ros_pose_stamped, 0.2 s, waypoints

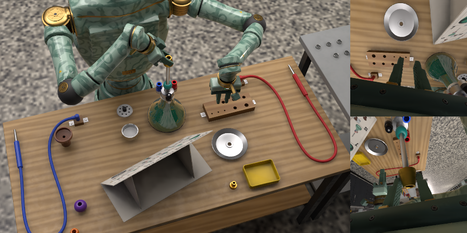R 324 120 400, -3 61 -79, -100 -6 -1, 32. L 462 304 252, 0 0 -100, -18 -98 0, 22. Base. Camera 1387 -223 1719, -51 19 -84, 30 95 3
right_pose: {position: {x: 0.3237, y: 0.1200, z: 0.4000}, orientation: {x: -0.689, y: 0.648, z: 0.232, w: 0.226}}
right_gripper: {position: 0.0322}
left_pose: {position: {x: 0.4616, y: 0.3041, z: 0.2522}, orientation: {x: -0.996, y: 0.090, z: 0.000, w: 0.000}}
left_gripper: {position: 0.0221}
base: {forward: 0.0000, left: 0.0000, turn_left: 0.000}

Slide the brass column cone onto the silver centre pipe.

right_pose: {position: {x: 0.3240, y: 0.1193, z: 0.3941}, orientation: {x: -0.686, y: 0.651, z: 0.234, w: 0.226}}
right_gripper: {position: 0.0225}
left_pose: {position: {x: 0.4610, y: 0.3037, z: 0.2518}, orientation: {x: -0.996, y: 0.089, z: -0.004, w: 0.004}}
base: {forward: 0.0000, left: 0.0001, turn_left: 0.000}
